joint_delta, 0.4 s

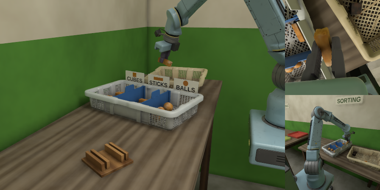R joints -31 29 -54 109 20 42 152, 561 -105 188, 30 -18 -94, -36 -93 6, 17. Torso joints 462. Base. Camera 245 989 374, 35 -89 -30, -93 -36 0

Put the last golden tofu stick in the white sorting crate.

R389535498492613415536499 B500500500
